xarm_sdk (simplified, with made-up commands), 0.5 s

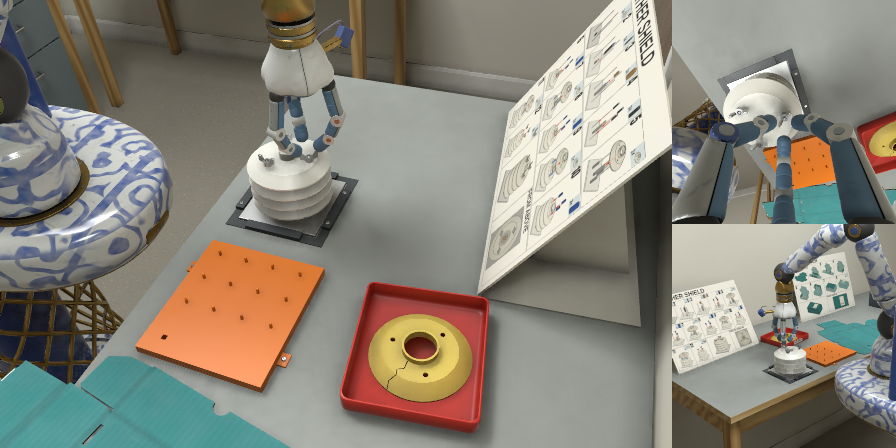R 432 145 122, 1 -1 -100, 62 -79 1, 21, tips 0 -18 147, 16 9 147, -16 9 147. Base. Camera 729 -473 614, -28 67 -69, 94 34 -6
arm.set_servo_cartesian([431.6, 144.6, 122.2, 179.4, -0.2, 38.1])
arm.set_gripper_position(124)
arm.move_thumb(0.0, -18.3, 146.7)
arm.move_index(15.7, 9.3, 146.6)
arm.move_middle(-16.0, 9.2, 146.8)
base.move(0.0, 0.0, 0.0)

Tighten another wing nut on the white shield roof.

arm.set_servo_cartesian([417.1, 137.5, 122.7, 179.9, 0.4, 103.6])
arm.set_gripper_position(125)
arm.move_thumb(0.0, -18.2, 146.2)
arm.move_index(16.0, 9.5, 146.8)
arm.move_middle(-16.1, 9.2, 146.7)
base.move(0.1, -0.1, 0.0)
